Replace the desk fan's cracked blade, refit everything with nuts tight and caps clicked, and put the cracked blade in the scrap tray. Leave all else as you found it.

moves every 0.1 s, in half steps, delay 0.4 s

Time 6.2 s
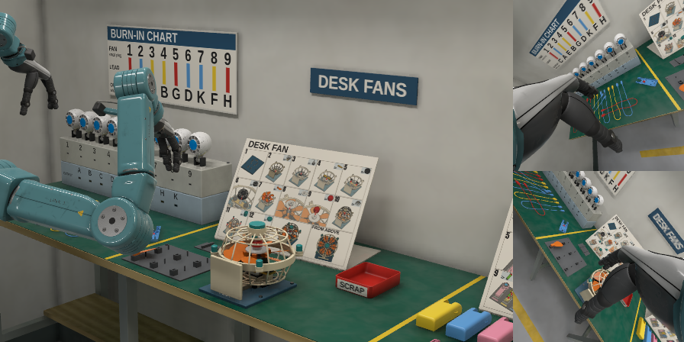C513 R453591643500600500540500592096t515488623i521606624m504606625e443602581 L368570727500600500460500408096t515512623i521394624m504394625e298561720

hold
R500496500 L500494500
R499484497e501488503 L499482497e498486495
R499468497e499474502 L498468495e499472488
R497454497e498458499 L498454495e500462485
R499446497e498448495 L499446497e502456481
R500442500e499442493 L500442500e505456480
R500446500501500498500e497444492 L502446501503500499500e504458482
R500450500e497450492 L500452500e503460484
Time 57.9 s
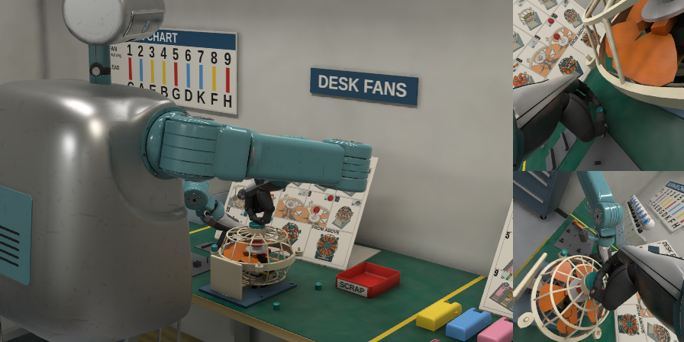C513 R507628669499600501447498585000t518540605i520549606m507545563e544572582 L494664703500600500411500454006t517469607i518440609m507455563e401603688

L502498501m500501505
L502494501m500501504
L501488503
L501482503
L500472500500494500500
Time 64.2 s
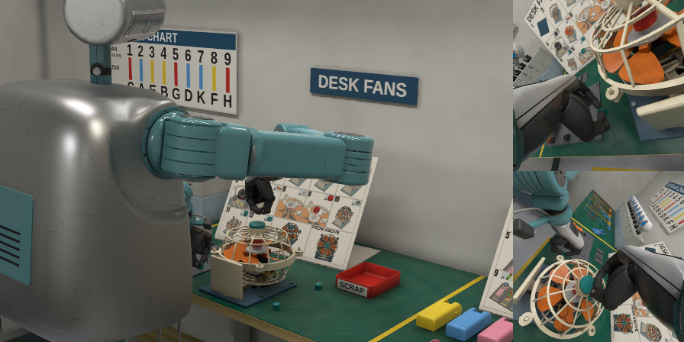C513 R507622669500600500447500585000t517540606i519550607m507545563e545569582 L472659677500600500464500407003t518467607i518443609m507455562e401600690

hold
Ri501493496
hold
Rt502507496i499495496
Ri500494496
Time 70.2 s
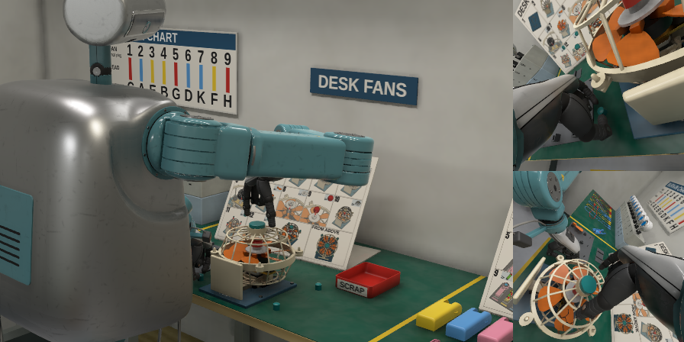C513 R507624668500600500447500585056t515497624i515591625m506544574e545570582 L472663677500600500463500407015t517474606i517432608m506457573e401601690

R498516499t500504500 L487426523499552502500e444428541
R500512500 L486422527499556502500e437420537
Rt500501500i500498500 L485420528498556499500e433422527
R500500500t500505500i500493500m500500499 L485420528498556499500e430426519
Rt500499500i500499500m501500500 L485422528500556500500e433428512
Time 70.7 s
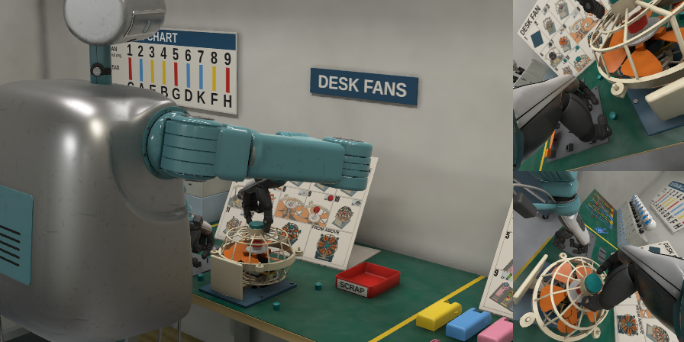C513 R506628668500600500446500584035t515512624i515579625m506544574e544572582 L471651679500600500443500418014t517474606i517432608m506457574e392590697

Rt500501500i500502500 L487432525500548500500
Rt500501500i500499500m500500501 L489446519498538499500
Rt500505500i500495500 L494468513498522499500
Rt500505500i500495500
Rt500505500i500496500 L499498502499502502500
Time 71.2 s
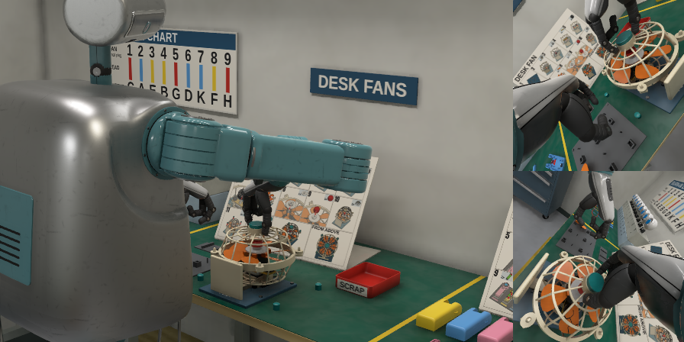C513 R506629668500600500446500584030t515515624i515576625m506544574e544573582 L467631686500600501410500456014t517474606i517432608m506457574e376572701

Rt500504500i500496500 L500500500
Rt500499500i500495500
Rt500502500i500498500
Rt500509498i500492498m500500498
Rt501517497i501487497m500500497
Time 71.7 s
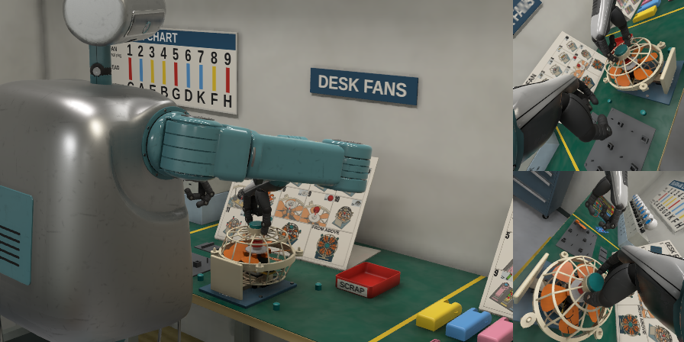C513 R506629668500600500446500584024t516519624i515573625m506544574e544573582 L466625688500600500405500469014t517474606i517432608m506457574e373569701

Rt501518496i502484496m500500497
Rm500500497
Rt501511498i501490498m500500497
Rt500508499i500492499m500500497
R500494500m500500497
R499484502t500508499m500500497
R499478502i501492498m500500497
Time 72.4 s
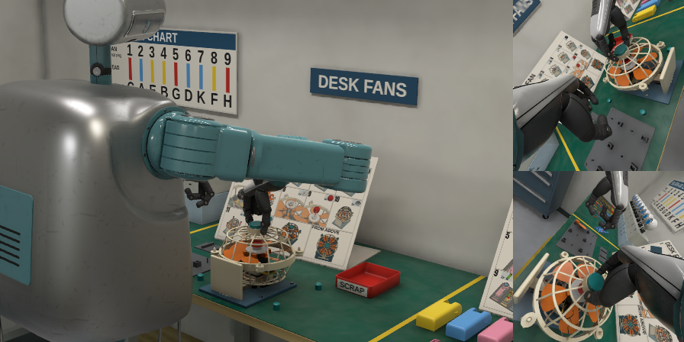C513 R506629668500600500446500584021t516521624i516571625m506544570e544573582 L466625688500600500405500469014t517474606i517432608m506457574e373569701

R500478500
R501474498t501509499i501491498m500500497e504480500
R500470500t501511498i501490498m500501498
R500466500t501513497i501488497m500501498 L500500500
R500468500t501515497i502486497
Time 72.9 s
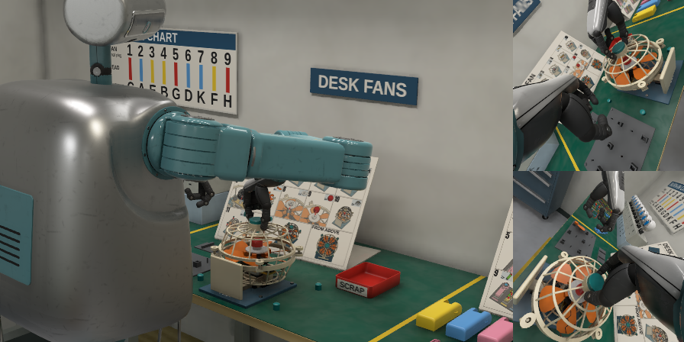C513 R506625668500600500446500584022t515520624i515571625m506544565e544571582 L466625688500600500405500469014t517474606i517432608m506457574e373569701

R500478500t501516496i502484496
Rt501517496i502483495
R500498500
Ri502483496
hold
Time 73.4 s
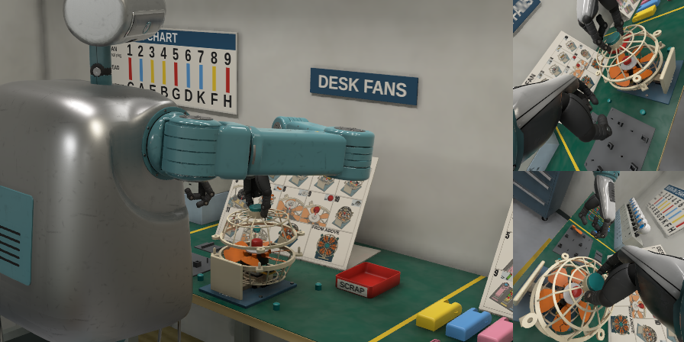C513 R506618668500600500446500584022t515521624i515571625m506545563e545567582 L466625688500600500405500469014t517474606i517432608m506457574e373569701

hold
hold
L498498499
R500498500
hold
L501500498
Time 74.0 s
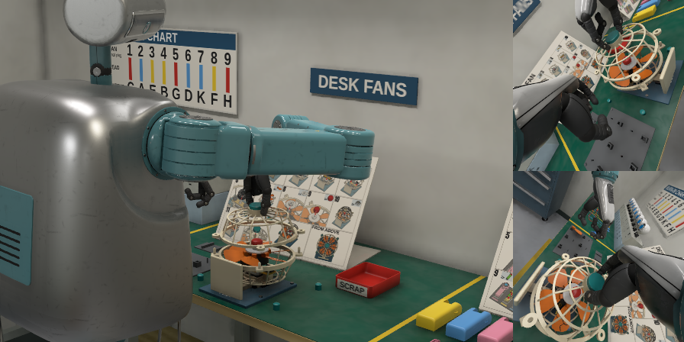C513 R506617668500600500446500584022t515521624i515571625m506545563e545566582 L466625688500600500405500469014t517474606i517432608m506457574e373569701

hold
hold
L500500500i500500501
Lt501504507i500494509m499500508
Lt501517516i501480517m499493528
Lt501529517i504469515m499467546
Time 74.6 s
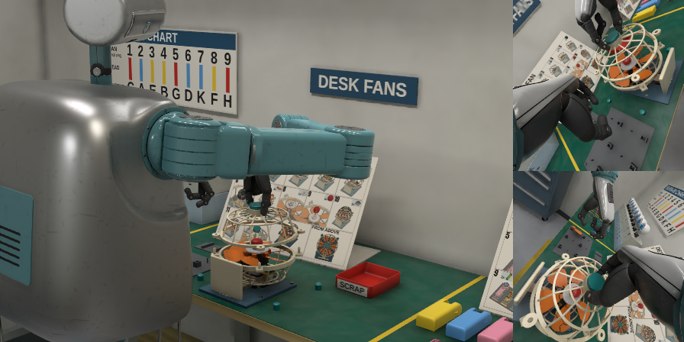C513 R506617668500600500446500584022t515521624i515571625m506545563e545566582 L466625688500600500405500469014t517474606i517432608m506457574e373569701

Lt500533509i506473507m501442541
Lt498521502i503487501m502446523
Lt497511499i503493499m500469504
Lm500487499
Lt499502499
R500498500 L505500498501508498500t499494501i501505501m500504500
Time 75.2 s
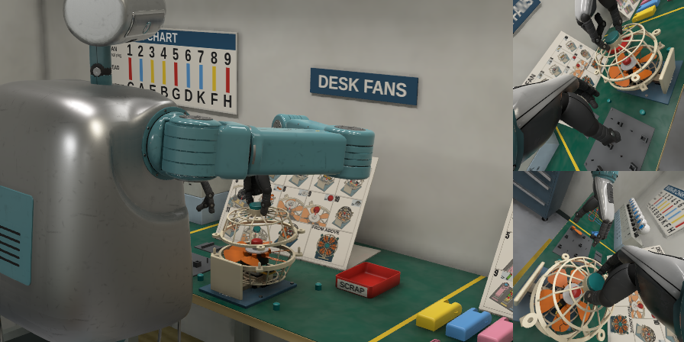C513 R506617668500600500446500584022t515521624i515571625m506545563e545566582 L466625688500600500405500469091t518508624i522398625m506407626e373569701

R500490500 L520502489501528498500t500488502i501510501m500512500
R505482494 L534504483500544500500t500485501i500511500m500512500
R518480480t500517496 L542504480500554500500m500512500
R535484461 L543504478500558500500t500495499i500507499m500512500
R552494444 L543504478500560500500t500497499i500511500m500512500
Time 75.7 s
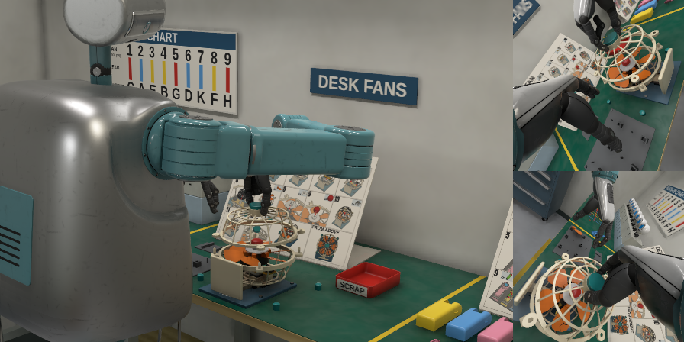C513 R506617668500600500446500584022t515521624i515571625m506545563e545566582 L468625687500600500403500477091t515507624i524401627m506401625e374569701

R564504432e528500423 L545504479500560500500t500492500i500512500m500512500
R569512426e525504415 L545504479500560500500t500490500i500512500m500512500
R569518426e520506417 L546504477501560498500t500491500i500510500m500505500
R568528428e514510421 L544506476501560498500t500491500i500505500m500504500
R567534429 L543506478500560500500t500501500i500501500
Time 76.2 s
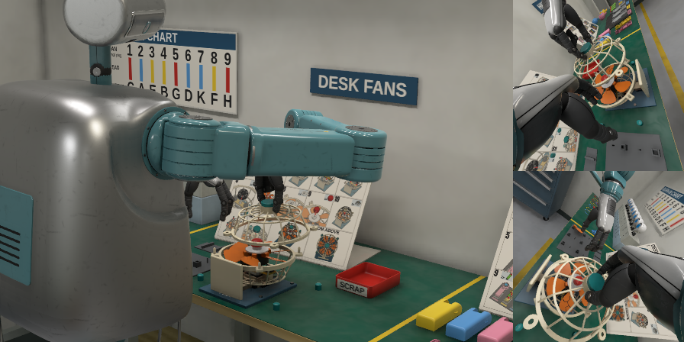C513 R516614657500600500446500584021t514521624i515571625m506545563e551565569 L479626682500600500404500528060t515494625i524417626m506419625e387569703

R564542432 L543504478500560500500t500496499i500503499m500505499
R559552437 L543504478500560500500i500502500m500501500
R554564443 L545504479500558500500t500494500
R545574450 L545506479500558500500t500497500i500501500m500501500
R534582463 L544506476501560498500t500491499i500505499m500504499
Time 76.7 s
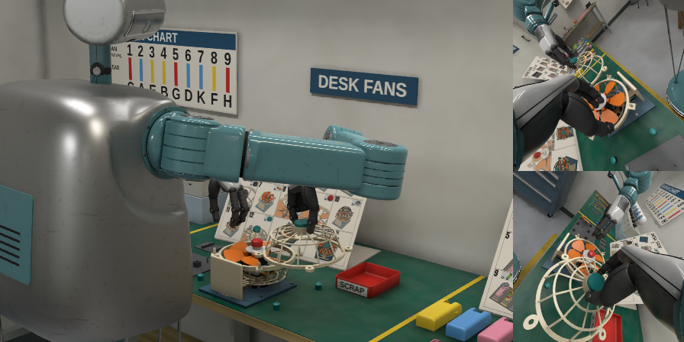C513 R534622638500600500446500584021t514521624i515571625m506545563e554568549 L490627676500600500432500574043t515485625i524426625m506428625e406572701

R522580475e493524490 L543504478501558498500t500499500i501500500m500499500e597492450
R510568487 L541504481503556499500i500499500
R504550495 L535504485503546499500
R500532500 L518502490502524501500
R500516500 L505500498
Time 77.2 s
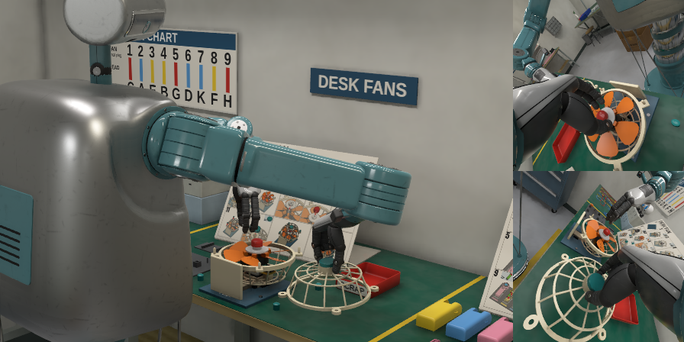C513 R544641627500600500446500584021t514521624i515571625m506545563e552575540 L502629669500600499480501598030t516476624i524430625m506430625e431574691

hold
hold
R500502500 L500500500500500500500
hold
Rt501518496i503481495
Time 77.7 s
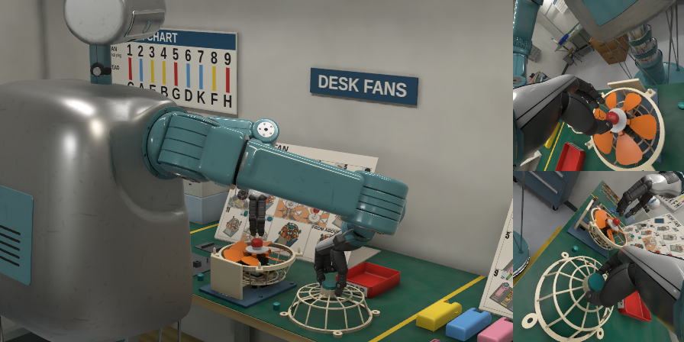C513 R545649626500600500446500584021t514521624i515571625m506545563e551578541 L506629667500600500500500600036t515479624i524428625m506427625e442573682

Rt502527492i504473491 L501514503
Rt503528492i505472490 L502532505
Rt503529492i505471490 L500540504
R500500500 L499538502
Rt502529491 L500526500
hold
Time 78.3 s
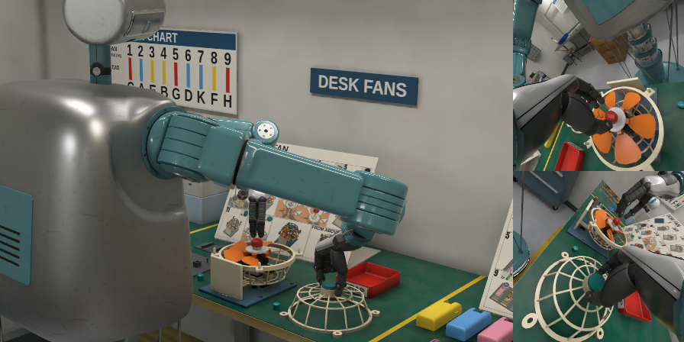C513 R545649626500600500446500584021t514522624i515570625m506545563e551578541 L506632668500600500500500600036t515479624i524428625m506427625e442574681

hold
Rt503525493i500475492 Lt500498500i500501500m500501500
Rt502511498i500489498 Lt500495500i500504500m500505500
Rt501500500i501500500
Rt501499500i502501500 Lt500495500i500504500m500505500
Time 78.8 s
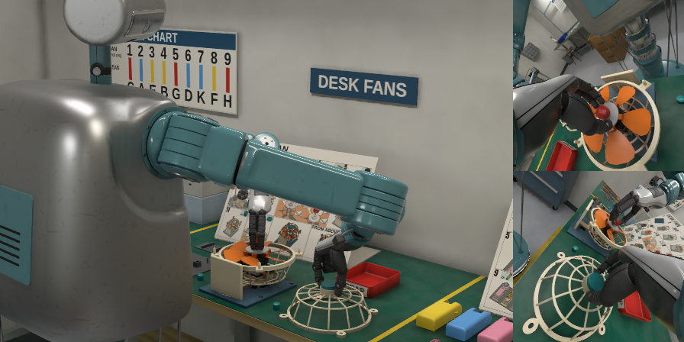C513 R545649626500600500446500584021t514522624i519570625m506545563e551578541 L506638668500600500500500600036t515479624i524428625m506427625e443577680

R500502500t500498500i501501500 Lt500496500i500504500m500505500
Rt500498500i500502500 Lt500496500i500504500m500505500
Rt500495500i500504500m500500501 Lt500501500i500504500m500505500
Rt501495500i499507500m500499505 L500500500i500504500m501500500
Rt501497500i497505500m500498507 Lt500491498i500502499m500504498
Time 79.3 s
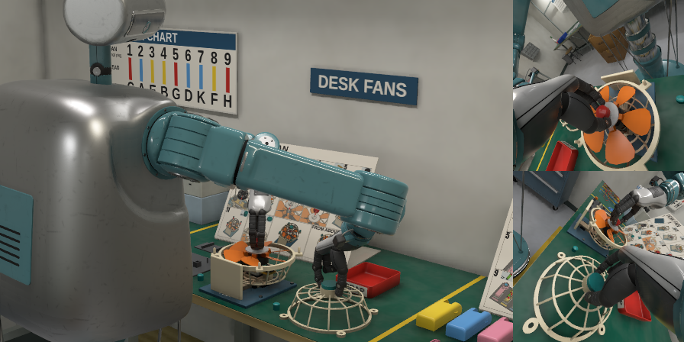C513 R545649626500600500446500584024t514519624i519572626m506545563e551578541 L506638668500600500500500600025t516473624i524433625m506434625e443577680

Ri497502500m500498508 Lt501479494i499506498m500508496
Rm500500506 L499500502500498500500t502471490i498512496m499513494
R500494500m500501504 L500500500500464500500i498513496m499514494
R500486500i499500500 L502500501500420500500t503473490i498514495e417506568
R499478502 L501500503501396498500t505473490i498513496
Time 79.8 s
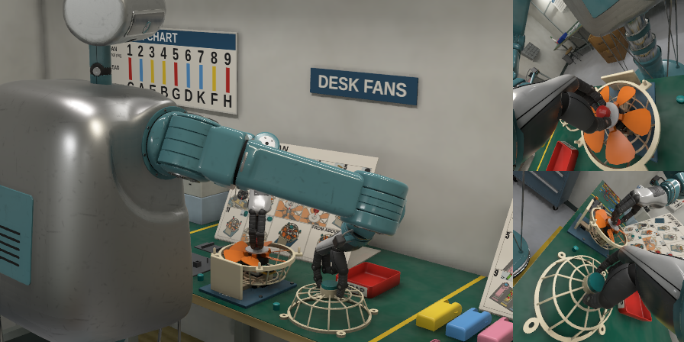C513 R545649626500600500446500584031t515515624i516579626m506543570e551579541 L506638668500600500500500600020t515471624i524436625m507436625e443577680

R500476500m500500501 L501500503501394498500t507473490i498511496m499515494
R503472497500504500500 L504500502498402499500t509473490i498509497
R503466497500508500500 L501500503498412499500e451470531
R505462498500512500500 L501500503500420500500
R507456494500516500500 L499500502500424500500t506476491i498509497m499514494e479484512
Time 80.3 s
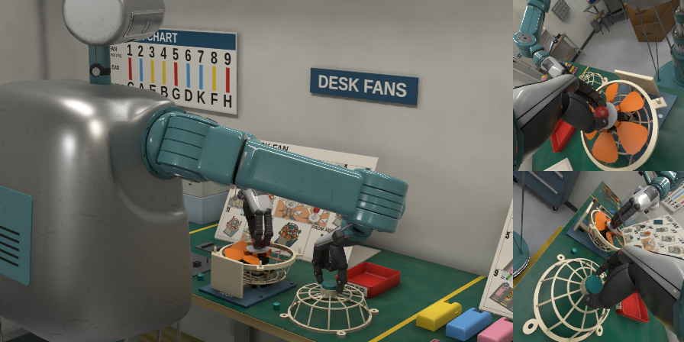C513 R545645626500600500446500584031t515515624i515578626m506544574e552577540 L506638668499600501440499580018t511470624i524439624m507436625e425577693

R510448493500518500500 L501500503500426500500t504473490i498511496m499515494
R510442492500520500500 L501500503501424498500
R510444492500520500500e501468478 L501500503501414498500
R510450492499520502500 L501500503500398500500
R507464494500514500500 L503500503500388500500
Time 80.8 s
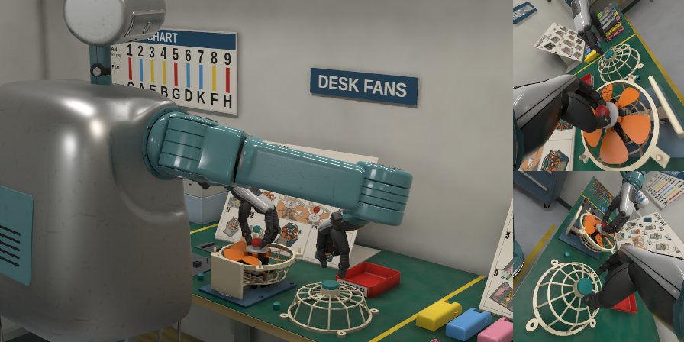C513 R546634625500600500456500590031t515515624i515579626m506544574e552572535 L506638668499600500402499521018t517470624i524437625m507437625e417573698

L503500503501386498500
L501500503501386498500e572532447
R502500501 L499500502502386501500
L499500502502386501500
L499502502501386503500e578502430
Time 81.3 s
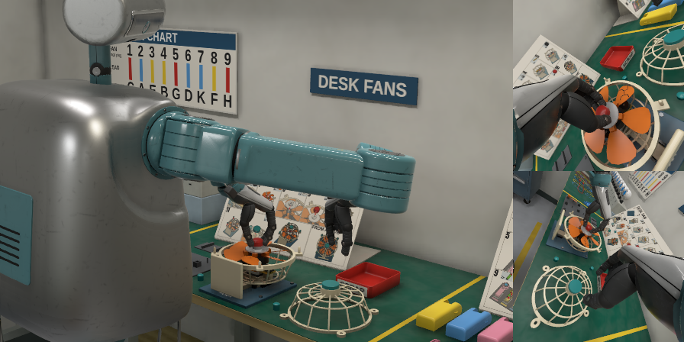C513 R548624623500600500469500595031t515515624i515579626m506544574e552566531 L507637668500600499423499436018t517470624i524438625m507437625e425582691

L499502502501388503500t501473490e579468437
L499500502501388503500e575450440
L499500502500386500500e567456434
L499500502500386500500e560464426
L497500501502414501500
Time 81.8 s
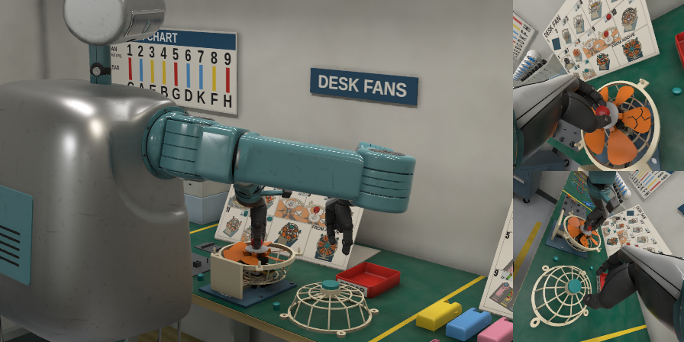C513 R548623623501600500469500595031t515515624i515579626m506544574e552566531 L506637668500600499514499401018t517470624i524438624m506437625e445584675

L500500500502460501500
L500500500500490500500
hold
hold
Lt501480494i498507498m499510496
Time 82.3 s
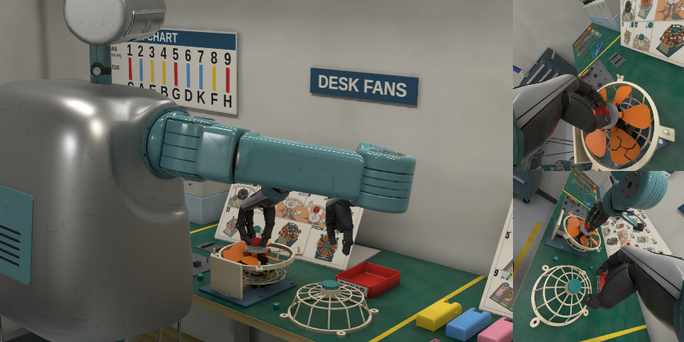C513 R549624623500600500469500595031t515515624i515579626m506544574e552566531 L506637668500600500581500441018t516470624i524438624m506437625e457577659

Lt500494499i500502500m500503499
Lt500501500i500499500m500499500
Lt500501500i500499500m500498500
L499500502t500501500i500498500m500498500
Lt500501500i500497500m500497500
Lt500505499i500493500m500494500
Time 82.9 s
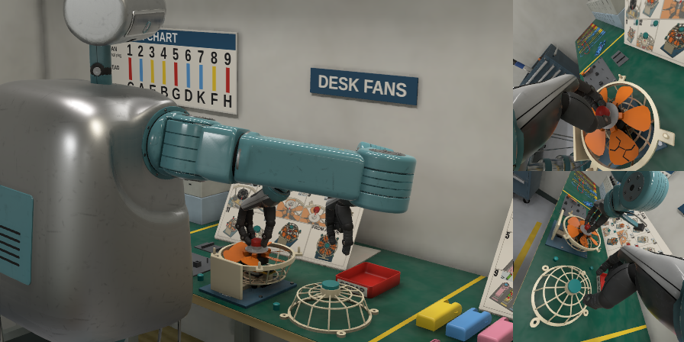C513 R548624623500600500468500595031t515515624i515579626m506544574e552566531 L506637668500600500581500441020t516472625i524438625m506437625e457577659

Lt500505499m500494500
Lt499504499i500495500
Lt499501500i500497501m500498500
L500500500500510500500
L502500501500550500500e479492541
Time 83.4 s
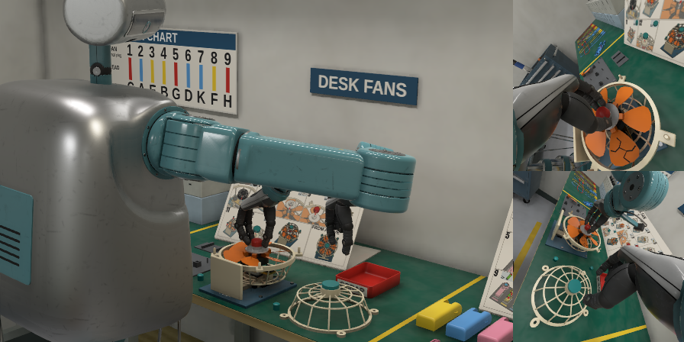C513 R548624623500600500468500595031t515515624i515579626m506544574e552566531 L506637668500600500581500441029t516476624i524432625m506431625e457577660

L502500501500590500500
L497500501500610500500
L497500501498612499500
L501500498498612499500
L501500498500612500500
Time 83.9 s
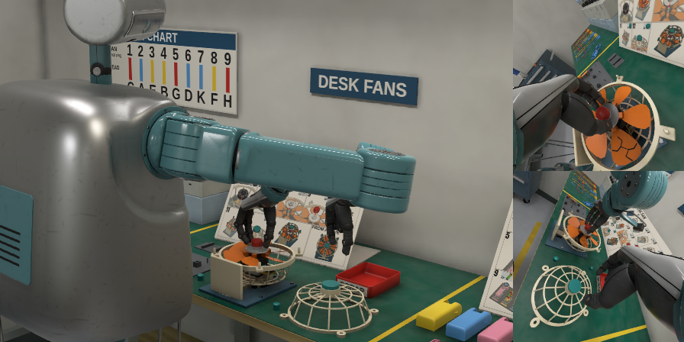C513 R548624623500600500468500595031t515515624i515579626m506544574e552566531 L507637669500600500565500424035t515479624i524428626m506428625e453576667

L501500498500612500500
L501500498499612502500
L501500498497612501500e427472555
L501500498498612499500
L500500500498612499500e440466536
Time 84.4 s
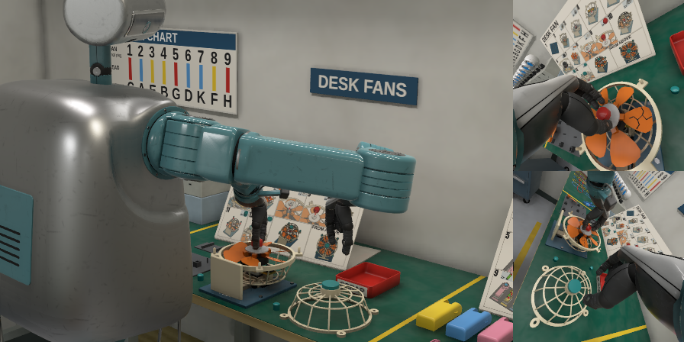C513 R548624623500600500468500595031t515515624i515579626m506544574e552566531 L507637669500600501469501405035t515479624i524428626m506428625e438570686

L500500500497608501500
L502498501498586499500
L504498502496562498500e499462502
L502500501498552499500
L504498502500550500500
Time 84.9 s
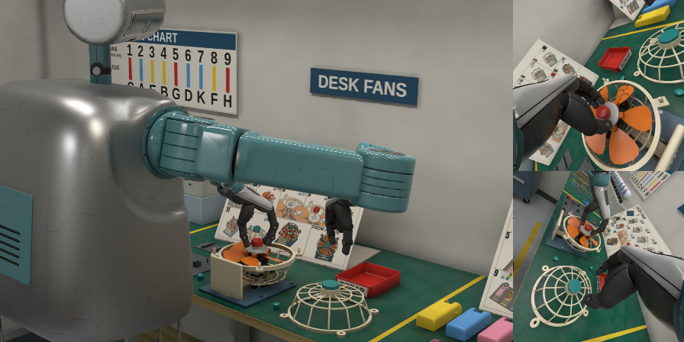C513 R548624623500600500468500595031t515515624i515579626m506544574e552566531 L506638668499600501403499477035t515479624i524428626m506428625e423562697

L503498503500552500500e497520501
L504498502500554500500e485562504
L500502500498556499500e487582501
L498502499500558500500e500576491
L498502499500574500500e524574476
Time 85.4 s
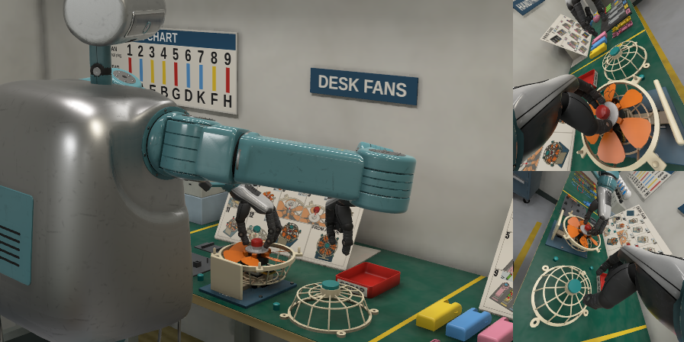C513 R548624623500600500468500595031t515515624i515579626m506544574e552566531 L507637668499600501405499532035t515479624i524428626m506428625e423557697

L500500500500596500500
L500500500500608500500
L501500498501610498500
L499500497500582500500
L499500497502540501500
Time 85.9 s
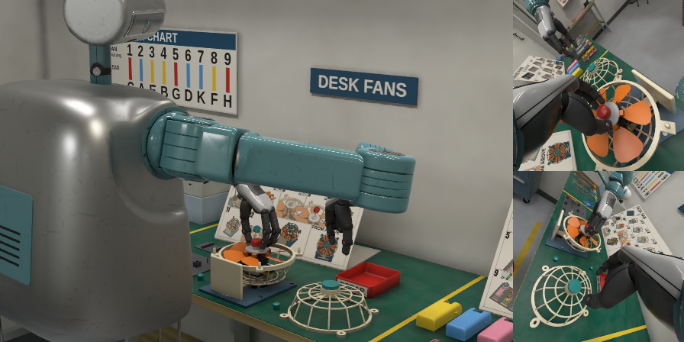C513 R548624623501600500468500595031t515515624i515579626m506544574e552566531 L507637668499600500438500579035t515479624i524428626m506428625e427576692

hold
Lt500499500i500502500
Lt500495500i500506500m500505500
hold
Lt500496500i500506500m500505500
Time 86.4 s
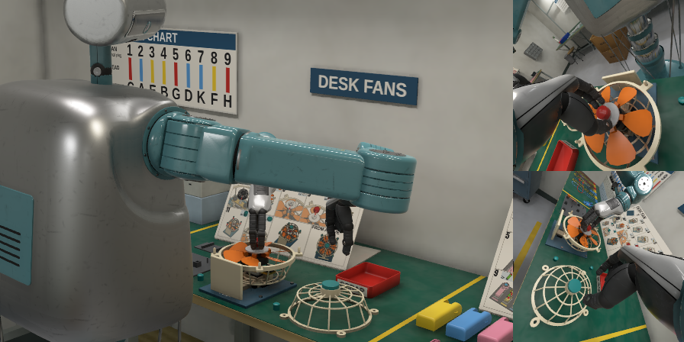C513 R548624623500600500468500595031t515515624i515579626m506544574e552566531 L506637668500600499500501600035t515479624i524428626m506428625e443576680

Lt500496500i500506500m500505500
Li500506500m500505500
Lt500499500i500501499m500505500
L501500503500474500500t500499500i499503499m500501500
L501500503500432500500t501491498i499506498m500503498e429502560
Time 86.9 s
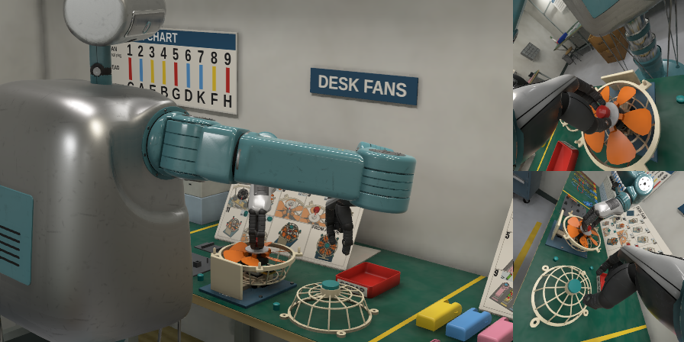C513 R548624623500600500468500595031t515515624i515579626m506544574e552566531 L506637668500600500500500600025t515474624i524434626m506433625e443576680

L499500502500402500500t501484496i498510498m500506497
L499500502500392500500t502481494i498512496m500508496
L501500503498398499500t502483495e423470549
L501500503499414497500t503482495m499509497
L499500502499428497500
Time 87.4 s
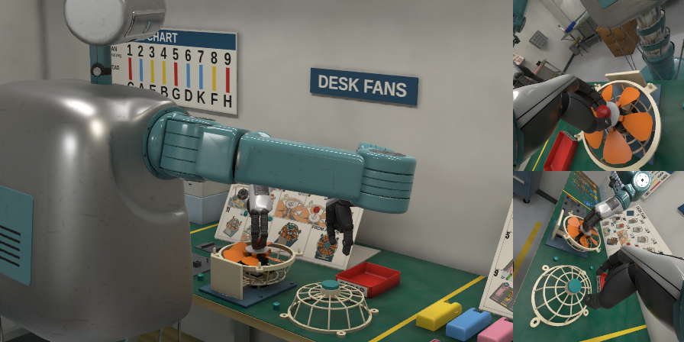C513 R548624623500600500469500595031t515515624i515579626m506544574e552567531 L507637668500600501470499595021t515472624i524436626m506436625e431576690

L500498500498434499500m499508497e485450513
L500500500498436499500
L500500500500438500500
L500500500500436500500
L500500500500428500500
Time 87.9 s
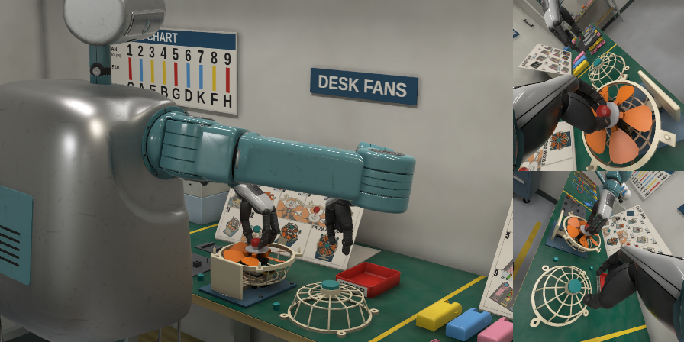C513 R548624623500600500468500595031t515515624i515579626m506544574e552566531 L507637668500600501411499546019t515472624i524437625m506438625e420567698

L500500500500410500500e516534490
L502500501501394498500
L501500503501386498500e558534465
L501498503501386498500
L502500501500386500500
